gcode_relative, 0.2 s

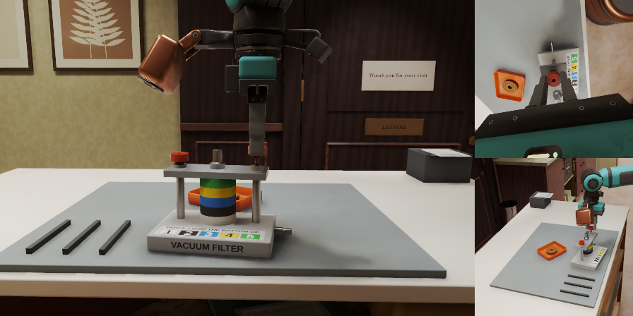R 693 -76 153, 0 0 -100, -85 53 0, 24. Base. Camera 219 211 231, 87 -47 -17, -47 -88 0

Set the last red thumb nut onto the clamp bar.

G91 G1 X0.2 Y0.3 Z-3.4 A0.0 B0.0 C0.0 S0.0
